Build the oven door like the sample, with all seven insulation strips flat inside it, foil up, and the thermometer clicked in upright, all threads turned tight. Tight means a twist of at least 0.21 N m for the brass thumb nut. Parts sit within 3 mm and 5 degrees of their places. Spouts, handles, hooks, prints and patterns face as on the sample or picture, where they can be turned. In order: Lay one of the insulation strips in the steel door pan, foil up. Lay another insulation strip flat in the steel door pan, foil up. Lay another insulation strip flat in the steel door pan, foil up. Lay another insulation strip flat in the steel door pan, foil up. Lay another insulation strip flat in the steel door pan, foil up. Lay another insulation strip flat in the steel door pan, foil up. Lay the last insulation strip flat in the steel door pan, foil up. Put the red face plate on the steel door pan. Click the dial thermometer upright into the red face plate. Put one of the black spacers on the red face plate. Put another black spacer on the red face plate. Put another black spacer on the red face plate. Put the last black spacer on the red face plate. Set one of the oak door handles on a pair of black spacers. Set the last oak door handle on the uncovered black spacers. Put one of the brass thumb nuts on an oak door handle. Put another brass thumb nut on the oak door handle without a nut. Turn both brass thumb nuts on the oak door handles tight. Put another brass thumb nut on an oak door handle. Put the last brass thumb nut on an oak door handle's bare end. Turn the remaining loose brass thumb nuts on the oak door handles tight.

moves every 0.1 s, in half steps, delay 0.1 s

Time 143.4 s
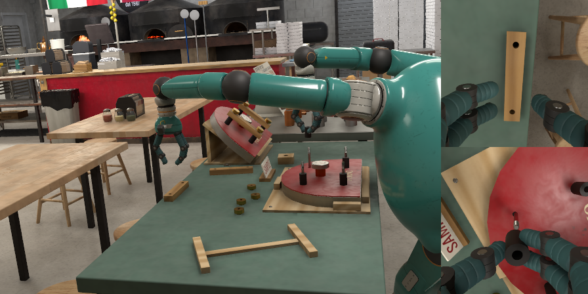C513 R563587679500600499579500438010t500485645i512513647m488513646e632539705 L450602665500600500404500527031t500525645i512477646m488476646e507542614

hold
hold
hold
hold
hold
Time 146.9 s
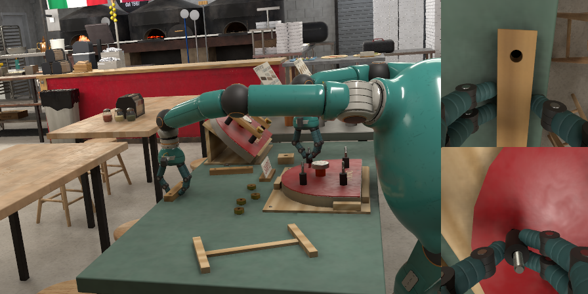C513 R563611678504600497579495439010t500485645i512512646m488513646e631552706 L450628663500600500404500527028t500522646i512477646m488477647e505551616

R500514500 Lt500492497i500505499m500505498
Lt500483494i500510497m500511496
Lt500477491i500515495m500516495
Lt500480492m500516495
Lt500480491i500517494m500517494
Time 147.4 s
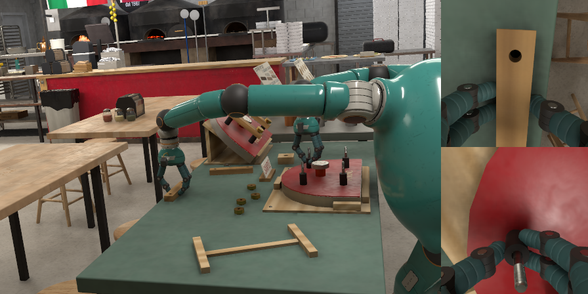C513 R563614678504600498579495439010t500485645i512512646m488513646e631553706 L450628663500600500404500527024t500519645i512478646m488478646e505551616

Rt500514494i500488495m500487495
Rt500505498i500496498m500496498
R500498500t500499500i500501500m500501500
Rt500498500i500502500m500502500
R500496500t500497500i500503500m500503500
R500490500t500496500i500504500m500504500 L500490500
R500482500t500492500i500509500m500509500 L504478501
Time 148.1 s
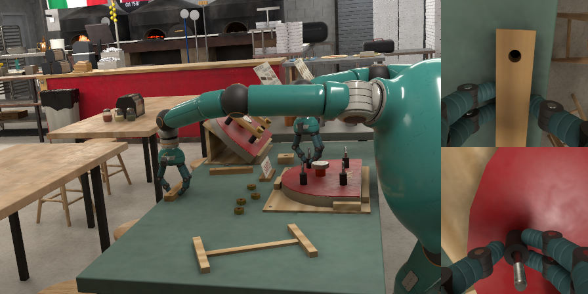C513 R563613678504600498579495439016t500482645i512515647m488515646e631553706 L450628663500600500404500527024t500519645i512478646m488478646e505551616

R500462500t500495500i500507500m500507500 L512460503
R500438502t500497500 L525446506500502500500
R500416502502500500500 L549438509500510500500
R503408505i500501500 L569440512500518500500
R515412524500504500500 L583446513500530500500
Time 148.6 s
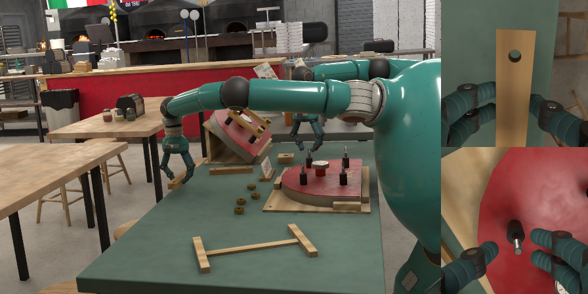C513 R563600679504600498579496439030t500476645i512523647m488523646e631546705 L456617665500600500405500530024t500519645i512478646m488478646e506544610

R530424550500508500500 L589454516500540500500
R539442570502518500500 L594460517498550500500
R545460582504528501500 L596464518498554498500
R550474587503538503500 L596468518500556498500
R552482588503546503500 L598470518500556498500
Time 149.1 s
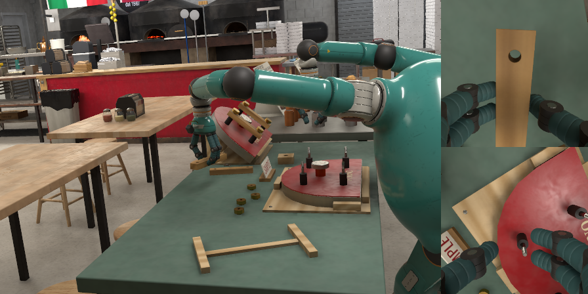C513 R572581695502600499568498426030t500476645i512523647m488523647e644535716 L482604669500600500427500568024t500519645i512478646m488478646e508537598

R552488588503548503500 L601472517498554500500
R551490590505548503500 L598474518498554500500
R551492592505548503500 L598476518500556498500
R551496592503548505500 L600478519500556498500e502488519
R551498590503548505500 L601480517498554498500
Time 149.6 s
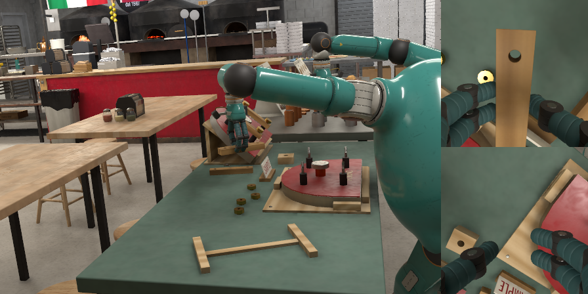C513 R585578717499600503533503406030t500476645i512523647m488523647e658534725 L507597674500600500466500594024t500519645i512478646m488478646e509535598

R551498590503548505500 L600480519498554498500
R549498589503546505500 L598482518500554498500
R551500592503546507500 L600482519500556500500
R551500590503548507500 L600484519498556500500
R551502590503548507500 L600486519498554498500
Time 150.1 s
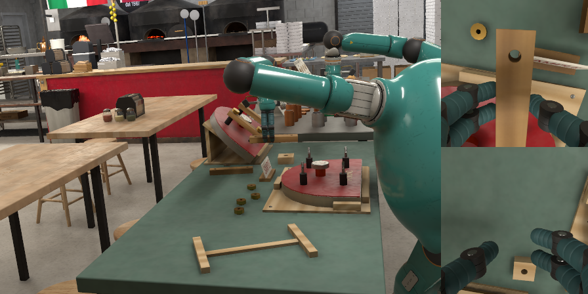C513 R599578742496600506488505401030t500476645i512523647m488523646e674535731 L534592679499600500518500598024t500519645i512478646m488478646e508533608

R551504592503548507500 L600486519500554498500e509492568
R551504592503548507500 L600486519500554498500e516488575
R551504590503546507500 L602488519500556498500t500481492e522488583
R551504590502546509500 L600490519500556500500
R549504591500546508500 L600492519500554500500
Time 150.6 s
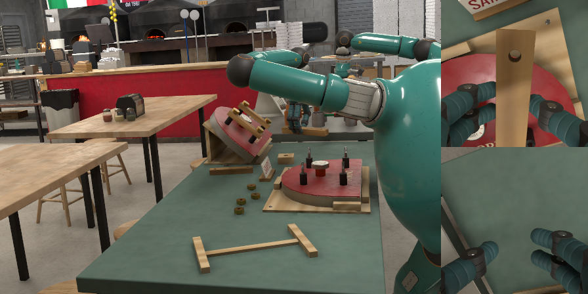C513 R613579767494599510446505416030t500476645i512523647m488523646e684536733 L562588684500600500564500577024t500519645i512478646m488478646e511531628

R551504592500546508500 L600496519498550498500
R549504589502540509500 L598498518498542498500
R548504585503530507500 L594502517500532498500e553492582
R540504575502518502500 L583510515500520498500
R533502561502510500500 L565516513500508498500
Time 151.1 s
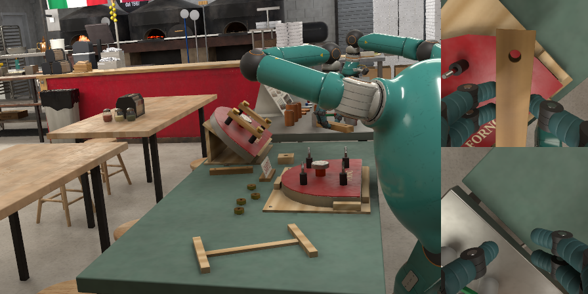C513 R627580791490599512418499443030t500476645i512523647m488523646e686538734 L589587689500600499590501543024t500519645i512478646m488478646e523530653

R521500544 L539520507500502498500
R512500527 L518518502
R506500512 L506512501
hold
R500498500500500500500 L500500500
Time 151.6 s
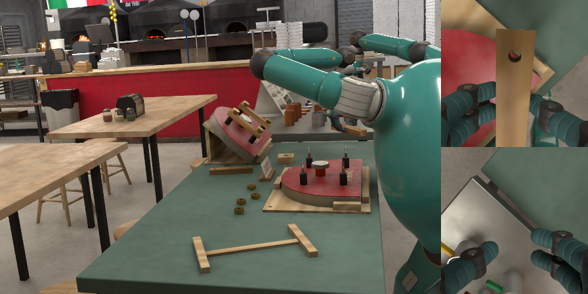C513 R633581801491599513415499447030t500476645i512523647m488523646e679539733 L599592691500600499592500539024t500519645i512478646m488478646e529531661

hold
R498500500
hold
B500500505
B500500515
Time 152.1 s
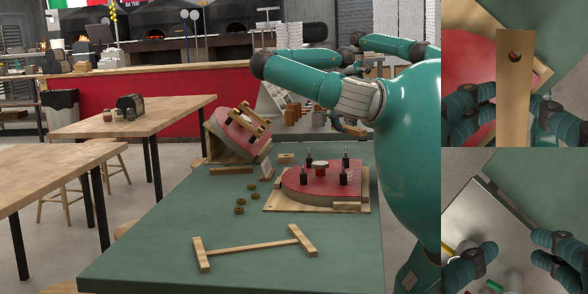C513 R632581801491599513416499446030t500476645i512523647m488523646e678538733 L599592691500600499592500539024t500519645i512478646m488478646e529532661

B499500526
B499500536
B499500545
B499500554
B499500561
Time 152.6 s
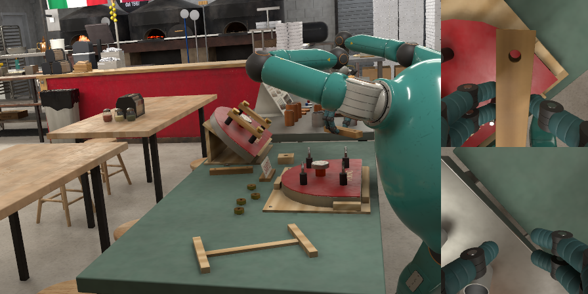C513 R613581798489599512422499438030t500476645i512523647m488523646e666538735 L591592685501600499587500549024t500519645i512478646m488478646e525532648

B499499568
B499499573
B498500577
B498500578
B499500579
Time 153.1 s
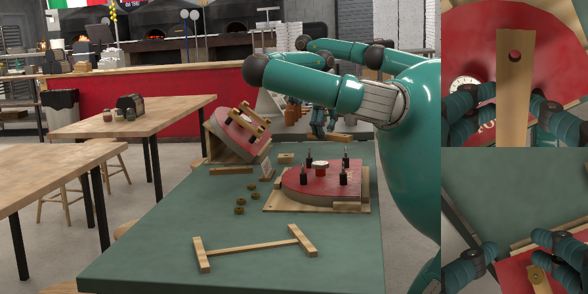C513 R562581780486599508443499418030t500476645i512523647m488523646e627538734 L574592665501600499570500572024t500519645i512478646m488478646e521532607

B499499579
B499499577
B498500574
B498500569
B499500562
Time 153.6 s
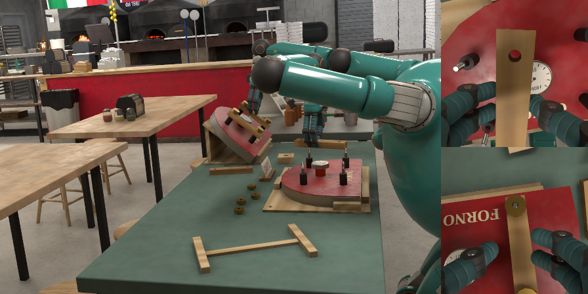C513 R522581752485599504466499406030t500476645i512523647m488523646e601538726 L564592644501600500548500588024t500519645i512478646m488478646e527532577

B499500554
B499500546
B499500538
B500500528
B500500517
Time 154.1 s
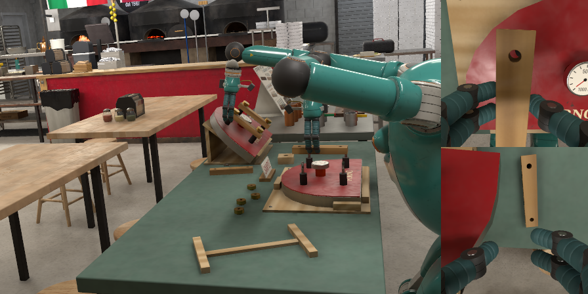C513 R498581724484599501485499401030t500476645i512523647m488523646e580538714 L560592626501600500530500595024t500519645i512478646m488478646e537532554

hold
Lt500482493i500518493
hold
hold
hold
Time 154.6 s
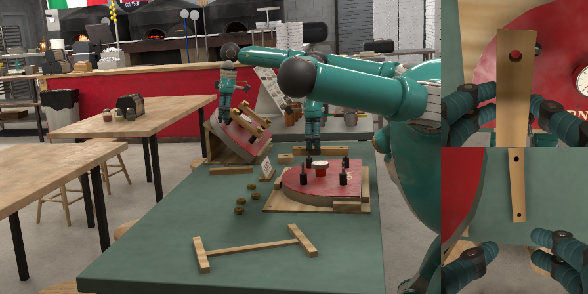C513 R495581719484599501488499401030t500476645i512523647m488523646e577538712 L560592624501600500527500596024t500520645i512478646m488478646e539532551

R500510500t500492500i500508500m500508500
R500522498 L500500498
R499544496i500506500 L501500496
R497562493 L499500494
R495570493500498500500
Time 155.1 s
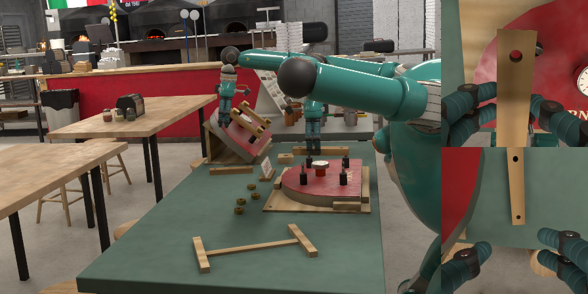C513 R495586719484599501488499401044t500469645i512530647m488530647e578541714 L560592623501600500527500596024t500520645i512479646m488479646e539532550

R497566495 L498500498
R499550496
R498530498
R498512498
hold
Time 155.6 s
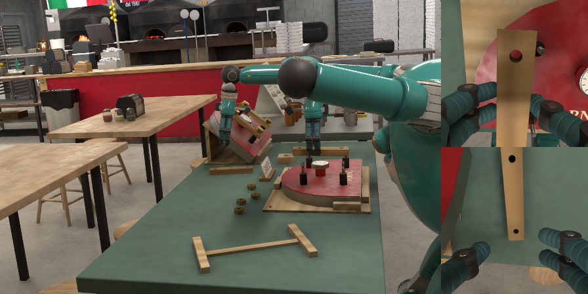C513 R494601717484599501489499401046t500468645i512531647m488531647e578549716 L560592622501600500527500596024t500520645i512479646m488479646e539532550

hold
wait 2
R504508499501500496500 L503502507
R511518498504500493500 L507508516498500500500
R519534498507500487500 L510516529
R525550498510502482500 L512522538498498500500
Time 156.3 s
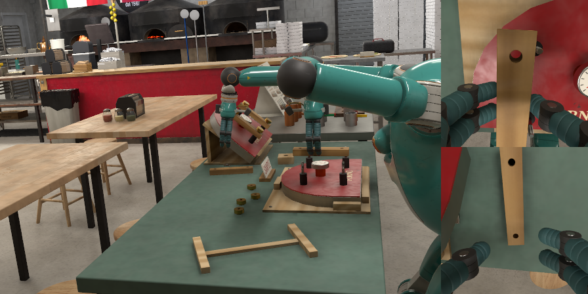C513 R495603717487599502489501401046t500468645i512531647m488531647e578549716 L561593624501600499527500596024t500520645i512479646m488479646e539532552

R526568496511502480500 L509524531
R522576495510500482500 L507524516500500498500
R515576497507500489500 L503522507
R506566499 L500516502
R502548500 L500512500
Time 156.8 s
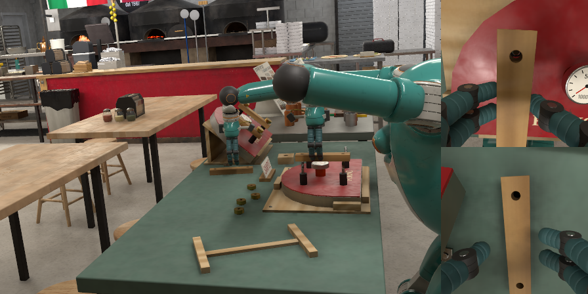C513 R502620716502599511489511401046t500468645i512531647m488531647e575557712 L563599630502600498527501596024t500520645i512479646m488479646e537535560

R500528500 L500510500
R498514500 L500506500
hold
hold
Ri500501500
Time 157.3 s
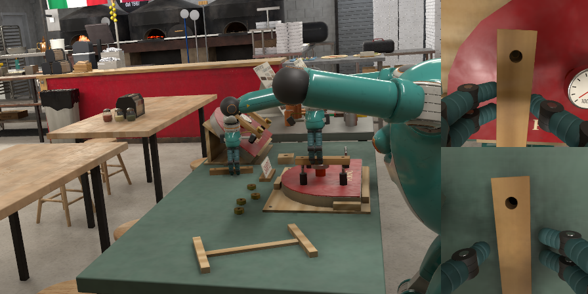C513 R502628717502599511489511401045t500468645i512530647m488531646e575561711 L563601630502600499527501596024t500520645i512479646m488479646e537537560

Rt500504500i500496500m500496500 L500502500
Ri500495500m500495500 L500508500
Rt500505500 L500516500
Rt500505500i500495500m500495500 L500526500
Rt500504500i500495500m500495500 L500530500
Rt500504500i500495500m500495500 L500524498
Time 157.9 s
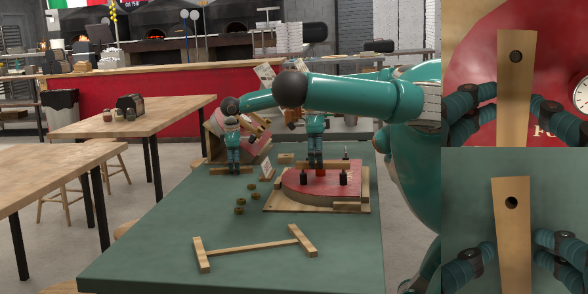C513 R502628717502599511489511401033t500474645i512525647m488525646e575561711 L563606630502600498527501596024t500520645i512479646m488479646e536539560

Rt500504500i500495500m500495500 L500516500
Rt500504500i500495500m500495500
Rt500501500i500499500m500499500 L500502500
Rt500508497i500494498m500494498
Rt500517494i500488496m500489496
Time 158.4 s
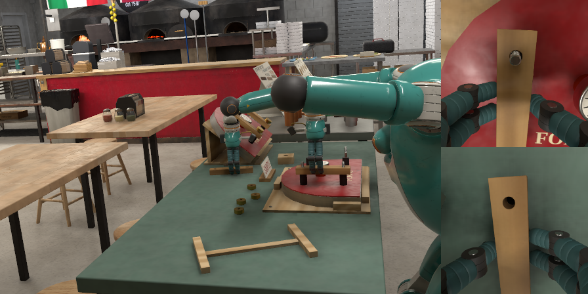C513 R502628717502599511489511401028t500476646i512521647m488521647e575561711 L563609630502600499527501596024t500520645i512479646m488479646e536541560

Rt500522491i500484494m500484494 Lt500485495i500513496m500513497
Rt500520492i500484494 Lt500495499i500504499m500504499
Rt500520492i500482494m500483494 L500498500t500501500i500499500m500499500
Lt500502500i500498500m500498500
R500498500 L500498500t500503500i500497500m500497500
R500490500 L500494500t500503500i500496500m500496500
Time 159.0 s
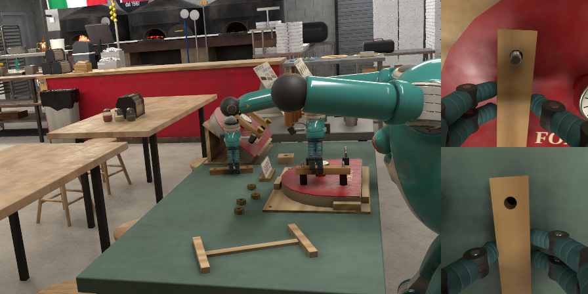C513 R502628717502599511489511401024t500479645i512520647m488520646e575561711 L563608630502600499527501596028t500522646i512477646m488477646e536541560

R500476500 L500490500t500506500i500495500m500495500
R500454500 L500480500i500498500m500497500
R504434499500498498500 L498466500i500499500e505474495
R518420494500486498500 L496454499500494500500
R532418485498470498500 L492448500500486500500
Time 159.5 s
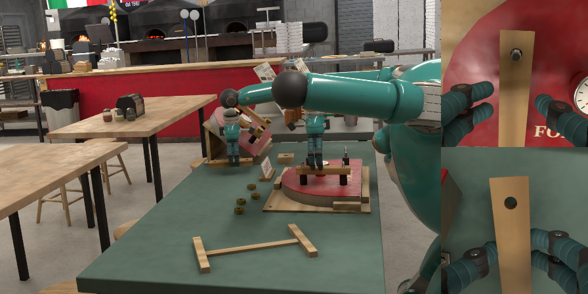C513 R502616716502599511491511401024t500479645i512520647m488520646e577554714 L562602630502600499526501597039t500529646i512472646m488472647e537536559

R548432480495448495500 L484446500500476500500
R559450474494426492500 L473446500500468502500
R566462470492412492500 L457452498500462502500
R573466467492404492500 L441460499500456500500
R575472466491402494500 L431476499500454500500
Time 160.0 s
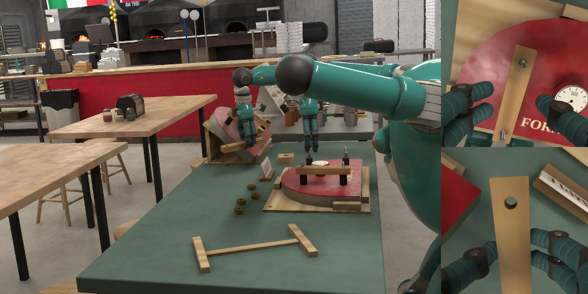C513 R517600710500600507551506414024t500479645i512520647m488520646e589546730 L554589630501600499498501600040t500529646i512472646m488472647e539530556

R576478464491402496500 L427494498500454502500
R578484464493400496500 L423508497500452502500e501498494
R580486465492400498500 L423514497500452500500e499504496
R578486464492402500500 L424518499500454500500
R578490464494402501500 L429526498500454502500
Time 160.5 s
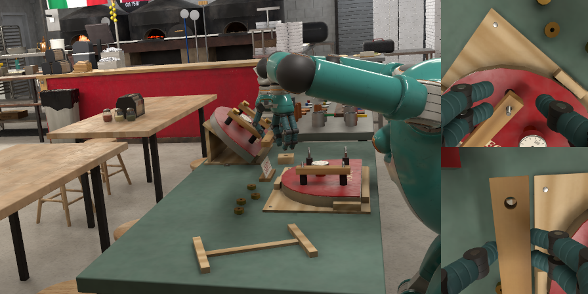C513 R538595700499600500600501490024t500479645i512520647m488520646e602544741 L534589629502600499455501589040t500529646i512472646m488472647e539531554

R578488464493400503500e542490524 L431524499500454502500
R578492464493402503500 L431528499500454502500
R575492466495406505500 L436528500500458502500
R571494467494412507500 L443528499500464502500
R564494471495422505500 L449524499502470502500
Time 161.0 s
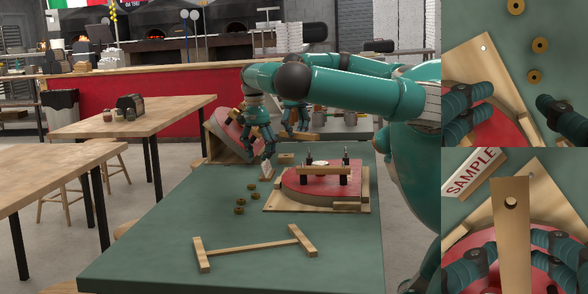C513 R558592691497600493569507572024t500479645i512520647m488520646e613543747 L516596629501600499423501564040t500529646i512472646m488472647e537536558

R559494474495436505500 L453522500502478502500
R555496476497454503500 L459520499500486500500
R552498477500470502500 L467516499500492500500
R539496482500486502500 L478512499
R527498488498496500500e514488503 L485508501
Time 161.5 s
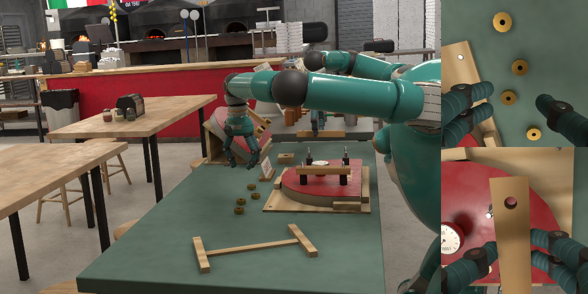C513 R573591684496599490529511595024t500479645i512520647m488520646e619542750 L505601629501600500414501551040t500529646i512472646m488472647e536539561

R514498493
L498500500
hold
hold
hold
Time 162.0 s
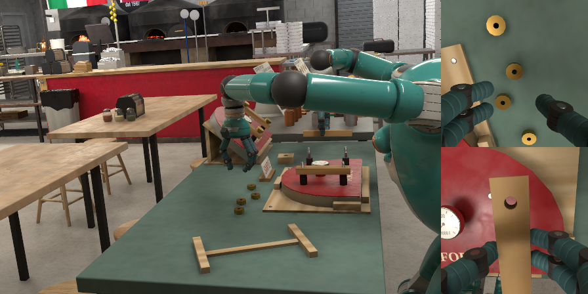C513 R576591682497599489528511595024t500479645i512520647m488520646e620541750 L503602629500600500414500551040t500529646i512472646m488472647e536539561

hold
R497504493 L500508500t500503500i500497501m500497500
R495510485502500498500 L500520500
R490516471507500497500 L500540500
R488522464507502497500 L500554500i500499500
R492526472504502499500 L500572500
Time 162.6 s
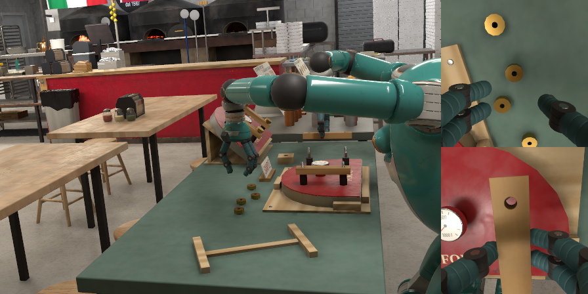C513 R574593678498600492529508595024t500479645i512520647m488520646e611543746 L503608629500600500414500551045t500532646i512470647m488470647e536543561

R497524485 L500578500
R499520494 L502572500
R498516498 L500556500
R500514500 L500538500
R500510500 L500524500
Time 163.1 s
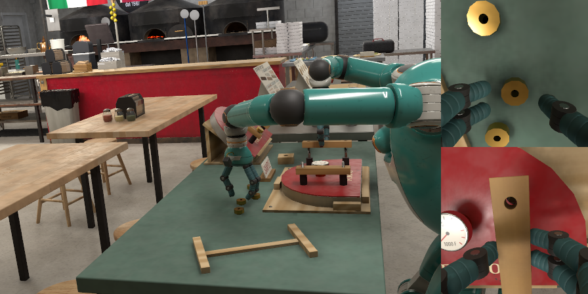C513 R573599675498600493529507595024t500479645i512520647m488520646e608546745 L503626629500600500414500551045t500532646i512470647m488469647e535552562

R500504500 L500512500
R500502500
hold
hold
R500508500502500498500 Lt500495500i500505500m500504500
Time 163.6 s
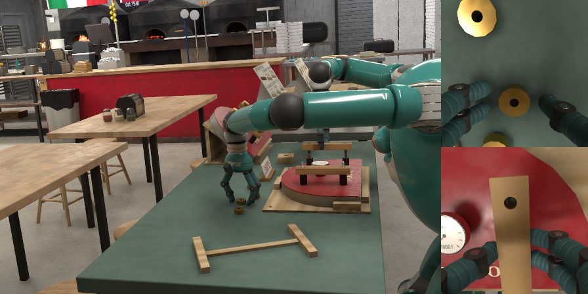C513 R573600675498600493529507595024t500479645i512520647m488520646e608547745 L503628629500600500414500551045t500532646i512470647m488469647e535553562

R500516500 Lt500494500i500506500m500505500
R500526500502500498500 Lt500494500m500505500
R502530500502500498500 Lt500494500i500506500m500505500
R502524500 Lt500494500i500506500m500505500
R500514502502500500500 Lt500494500i500506500m500505500
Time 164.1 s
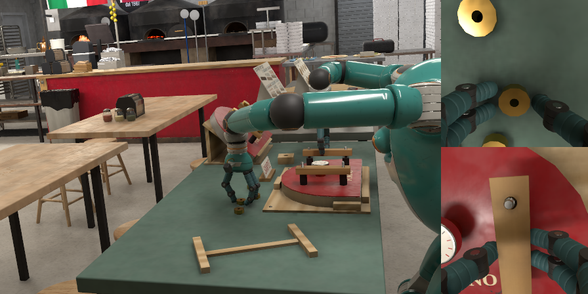C513 R573607675499600496530504595024t500479645i512520647m488520646e606550745 L503628629500600500414500551029t500523646i512478647m488476647e535553562

R500506500 Lt500494500i500506500m500505500
R500502500 Lt500499500i500506500m500505500
Li500501499m500505500
Lm500505500
Lm500505500
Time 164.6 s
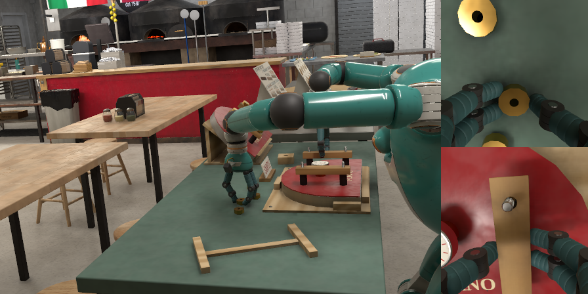C513 R573607675499600496530504595024t500479645i512520647m488520646e606550745 L503628629500600500414500551023t500522646i512481647m488482647e535553562

Lt500493498i500506499m500503499
L500502500t500486495i500511497m500508497
Lt500485495i500511497
Lt500484494i500512496m500510496
Lt500484494i500513496m500511496
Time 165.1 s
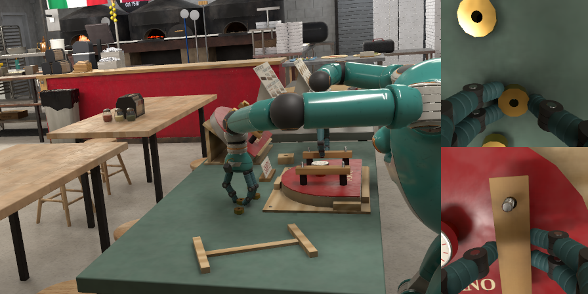C513 R573607675499600496530504595024t500479645i512520647m488520646e606550745 L503628629500600500414500551019t500519646i512482647m488484647e535553562

Lt500484493
Lt500483493m500511495
Rt500510497i500491497m500491497 Li500514495m500512495
R500498500t500501500i500499500m500499500 Lt500483493
Rt500499500i500501500m500502500 Lm500513495
R500498500t500498500i500503500m500503500 Lt500482493i500515495
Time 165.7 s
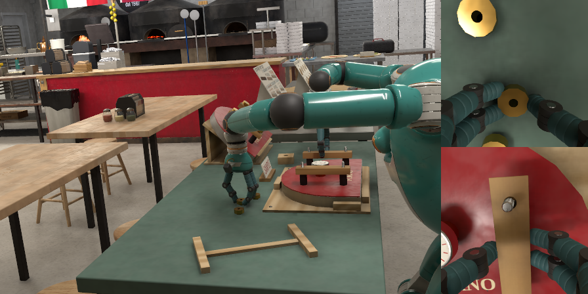C513 R573607675499600496530504595026t500478645i512520647m488520646e606550745 L503628629500600500414500551019t500519645i512482647m488484646e535553562

R500494500t500497500i500504500m500504500 L500498500
R500488500t500495500i500507500m500505500 L500494500t500481492i500515494
R498474500500498500500i500505500 L500484500i500516494m500514494
R496454499500496500500m500503500 L500474500
R488438497500486500500 L500464500t500480491m500515494
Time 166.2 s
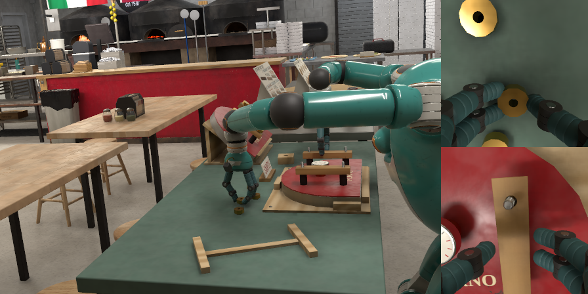C513 R573604675499600496529504596037t500472645i512527647m488526647e606549744 L503627629500600500414500551019t500519645i512482647m488484646e535552562

R476430497502472500500e485466486 L501452496t500479491i500517494
R455434492502460500500e470470477 L502442492i500517493e503462488
R431448486502448500500 L505438485
R412468482502442502500 L507432479
R402492480502440502500 L509436471
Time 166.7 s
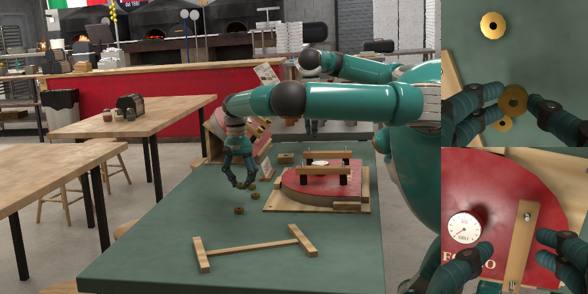C513 R561586673500600497494503600039t500471645i512528647m488528647e596542737 L504611626500600500414500551019t500519645i512483647m488484646e536542557

R402510482502438500500 L510440463
R402522482503438503500 L514446456
R404530482503440503500 L515454454
R406536483502440502500 L514462456
R411538484502444502500 L513472462
